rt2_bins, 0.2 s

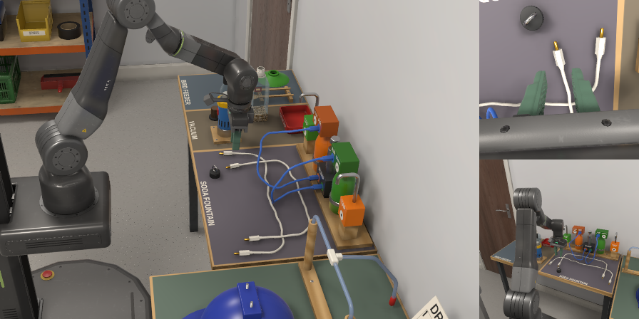R 548 81 96, -5 1 -100, 4 100 1, 28. Base. Camera 269 -1474 1209, 15 79 -60, 99 -16 3

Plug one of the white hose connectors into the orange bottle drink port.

0 127 127 124 127 133 140 189 128 128 128
